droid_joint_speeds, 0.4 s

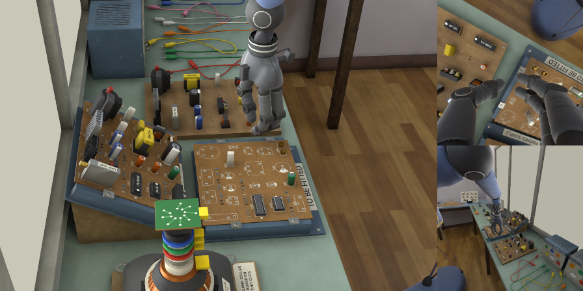R joints 108 25 -116 113 -67 9 46, 680 -62 840, -1 0 -100, -63 78 1, 21, tips 0 -22 176, 15 22 178, -15 21 178. Torso joints 603. Base. Camera 624 946 1591, 11 -76 -64, -99 -16 3

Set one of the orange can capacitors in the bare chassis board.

[-0.02, 0.18, -0.12, -0.10, 0.06, -0.03, -0.54, 0.86, 0.000, 0.000, 0.000, 0.000, 0.000, 0.000, 0.000, 0.000, 0.000, 0.001, 0.000, 0.000, 0.000]
